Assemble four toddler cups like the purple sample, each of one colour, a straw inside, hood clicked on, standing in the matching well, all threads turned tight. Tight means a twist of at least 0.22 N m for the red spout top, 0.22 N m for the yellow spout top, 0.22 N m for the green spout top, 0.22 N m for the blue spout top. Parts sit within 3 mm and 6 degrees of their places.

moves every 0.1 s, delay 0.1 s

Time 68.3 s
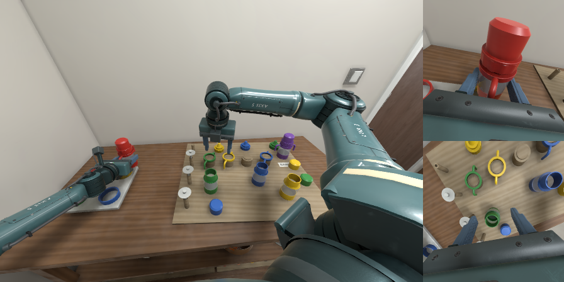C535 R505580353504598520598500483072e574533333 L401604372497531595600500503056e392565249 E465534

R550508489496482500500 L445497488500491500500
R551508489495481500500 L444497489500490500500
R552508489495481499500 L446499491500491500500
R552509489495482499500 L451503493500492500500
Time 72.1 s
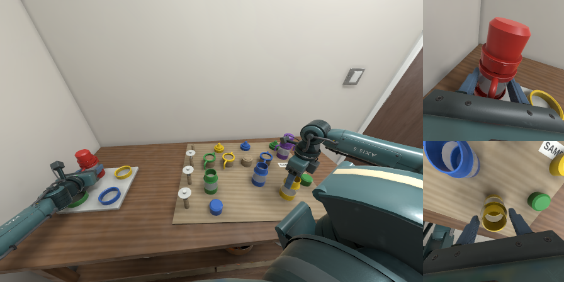C535 R573606338501600500578500562064e616547278 L363614366477530592597500525056e393573246 E465534

R500500500500500500460 L500501500499500500532
R500500500500500500460
R500500500500500500460 L500500500500500500500
R500500500500500500460
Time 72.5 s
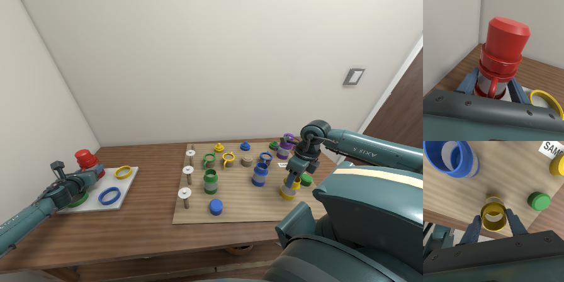C535 R573606338501600500578500562049e616547278 L363614365477531592597500525065e393573246 E465534

R500500500500500500490
R500498500500500500490 L500499499
R498490500499499500490 L502497493500501500500
R494481499 L505495484500503501500
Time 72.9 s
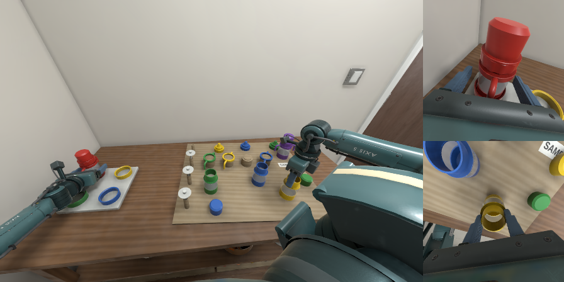C535 R573606338501600500578500562045e616547278 L364614365477531592597500525088e393573246 E465534

R480473497500496501500 L511496470500504501500
R466468495500492501500 L518497459500506500500
R457470495500490500500e491499533 L524498457500507499500
R453475495500489500500 L531500461500508500500
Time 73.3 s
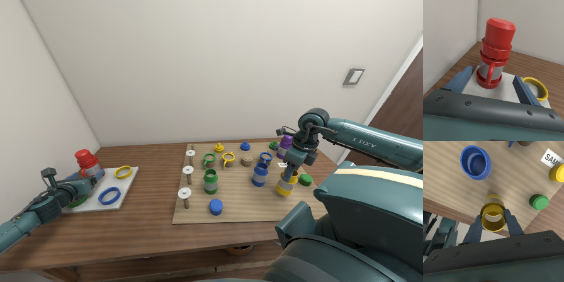C535 R565595337500600499574501567045e615546283 L368612353482531593598501519088e382571231 E465534

R450478497500489500500 L540502471500508500500e492505469
R449480498500488500500 L546501482500508500500e499507482
R448483500500488500500 L550502496500507500500
R447484501499488501500 L551502508500507500500
